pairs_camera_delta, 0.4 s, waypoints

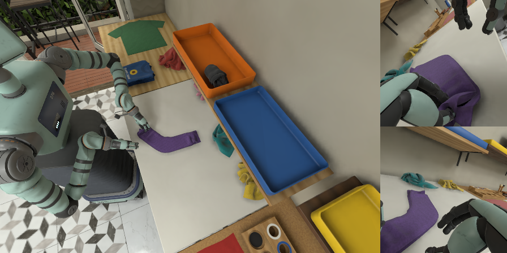R -296 88 925, 40 6 91, 88 23 -41, 32, tips 13 17 105, 18 62 105, 3 62 105. L -265 17 1034, 5 62 79, -86 -38 35, 0, tips 14 -35 102, 18 -47 105, 3 -47 104. Base. Camera 1696, 1 -51 -86

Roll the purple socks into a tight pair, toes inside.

R: position x=+0 y=+0 z=+0 grip=+1 thumb thumb_x=+0 thumb_y=+0 thumb_z=+0 index index_x=+0 index_y=+0 index_z=+0 middle middle_x=+0 middle_y=+0 middle_z=+0 | L: position x=+1 y=+1 z=+0 rotation rx=+1.1 ry=-2.3 rz=+1.4 thumb thumb_x=+1 thumb_y=-15 thumb_z=-6 index index_x=-1 index_y=+11 index_z=-4 middle middle_x=+0 middle_y=+4 middle_z=-1 | base forward=+0 left=+0 turn_left=+0.0
